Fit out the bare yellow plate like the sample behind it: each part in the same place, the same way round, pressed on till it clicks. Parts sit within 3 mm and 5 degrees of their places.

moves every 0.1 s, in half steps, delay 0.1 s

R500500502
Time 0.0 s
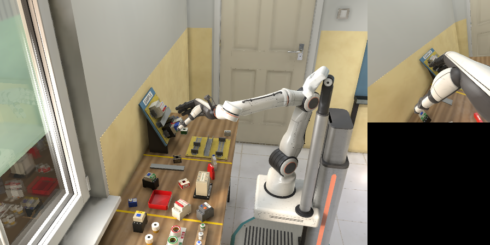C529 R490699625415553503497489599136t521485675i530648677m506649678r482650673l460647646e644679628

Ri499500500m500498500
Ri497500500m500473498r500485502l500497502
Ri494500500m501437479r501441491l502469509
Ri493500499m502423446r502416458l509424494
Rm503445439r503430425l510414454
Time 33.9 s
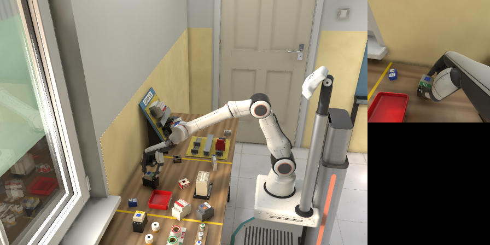C529 R449777619481590462410500544022t521535677i521595678m509561598r486557588l470557579e589683624

R582452553502494516500m500500496r500501496l500501497
R591470559504494516500m500500496r500501496l500501497
R596478563505496515500t503524494m500501496r500501496l500501497
R599486566507496513500
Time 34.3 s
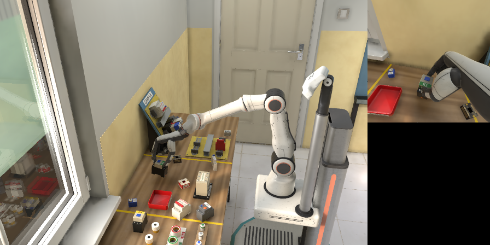C529 R464766630473588462409489540022t521535676i522595678m509561593r486558583l469558575e607677624

R606490571507494511500m500502498r499502498l500501498
R608492572508494506500
R608494572507494503500
R608496572506494499500
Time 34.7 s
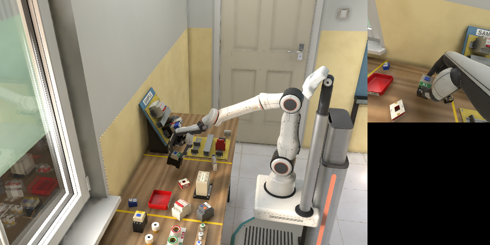C529 R486764645465587466409478536023t521535677i522595678m509563590r486560580l469560572e625676619

R609498574506494499500
R611500575505494497500
R611500575503492495500
R609502576500492490500
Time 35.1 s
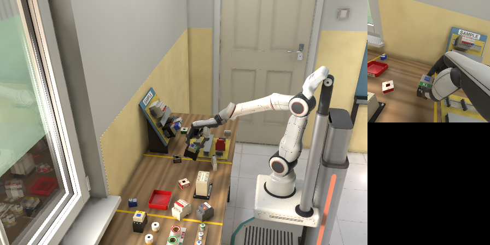C529 R510763661465588469409475532023t521535677i522595678m509563590r486560580l469560572e634677610

R608504578497490486500
R606506579493488479500
R599508576490488474500
R582514566490488472500
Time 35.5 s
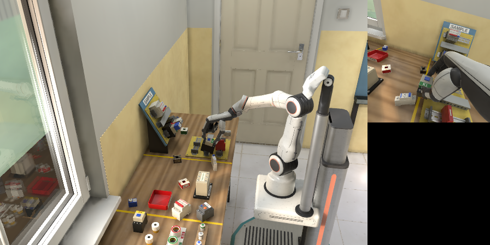C529 R533764677473590466405482527023t521535677i522595678m509563590r486560580l469560572e628677610

R562520550490490474500
R532518526494492481500
R512514510
hold
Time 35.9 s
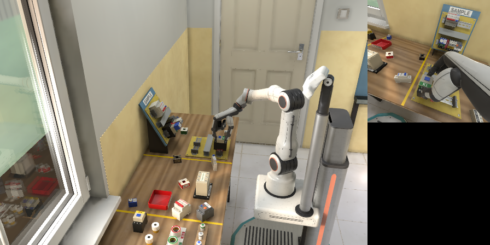C529 R548768687489590458402498521023t521535677i522595678m509563590r485560580l469560572e622676621

R500502500
R500500500
hold
hold
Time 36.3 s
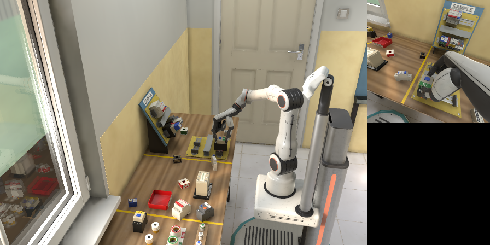C529 R548769688491590458402500520023t521535677i522595678m509563590r485560580l469560572e622676623

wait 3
R500498498
hold
hold
R500498500
hold
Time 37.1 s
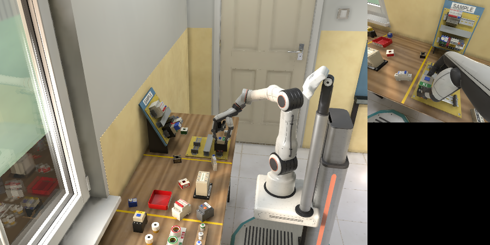C529 R548769687492591458402500520023t521535677i522595678m509563590r485560580l469560572e622676622

R499498504
R497498513
R496500517
R496502519498502498500
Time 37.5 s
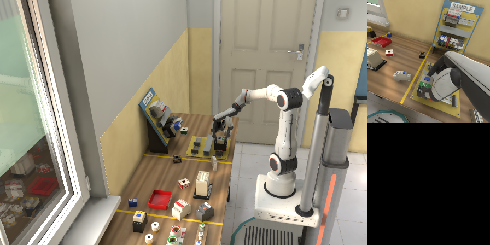C529 R547770689492590458402500520023t521535677i522595678m509563590r486560580l469560572e622676624

R497502515
R498506509
R499510504
R500516502
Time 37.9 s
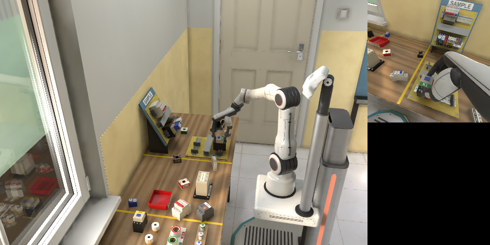C529 R547771692492590457402501521023t521535677i522595678m509563590r485560580l469560572e620676628

R502520500t504524494m500501499r500501499
R502522500
R500520500
R500518500
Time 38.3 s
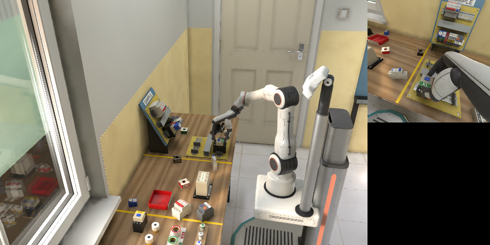C529 R547776692492590457402501521023t522535677i522595678m509564589r486561579l469560572e619676630

R500516498
R500516498
R501518496
R501528494502498500500
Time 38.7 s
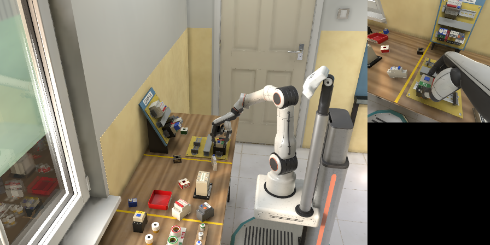C529 R547779692492590457402501521024t523535677i522595678m509564589r486561579l469560572e619677631

R500532492t500525494
R500532492
R500526492
R501514494
R501504496500502500500
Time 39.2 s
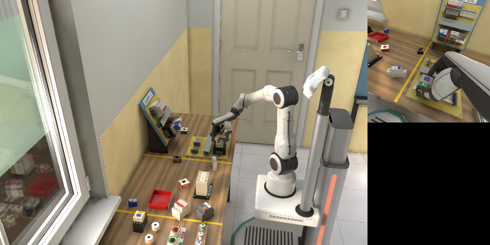C529 R547779692492590458402501520024t524534677i523594678m509564589r486561579l469560572e619677632

R502496498
R502494500
hold
R500496500
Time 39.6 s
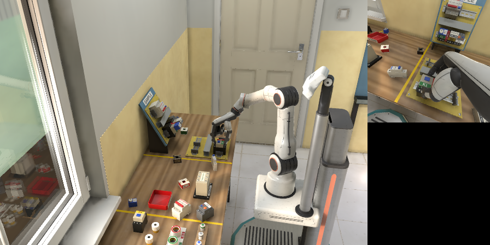C529 R547779692492590458402501521024t522535677i522595678m509564589r486561579l469560572e619677630

hold
hold
R500506498t503525494
R499514496
R501522496500498500500
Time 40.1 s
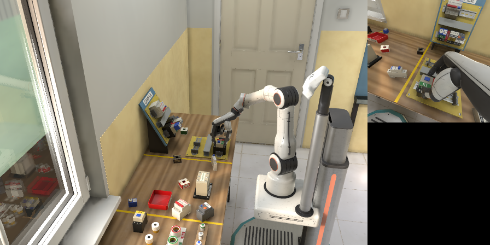C529 R547779692492590458402501521024t522535677i522595678m509564589r486561579l469560572e619677631

R501526494
R501518496
R501510496
R502504498500502500500
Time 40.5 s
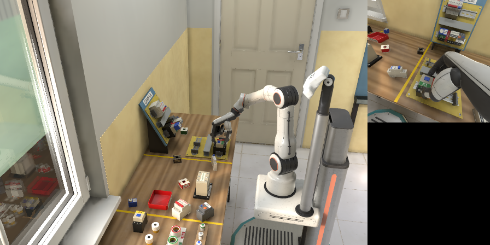C529 R547779692492590458402501520024t523534677i522594678m509564589r486561579l469560572e619677631

R502500500
hold
R500498500
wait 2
R500500500t500513497i501488497
Rt501500500i501500500
Rt500499500i500501500
Rt500499500i500502500
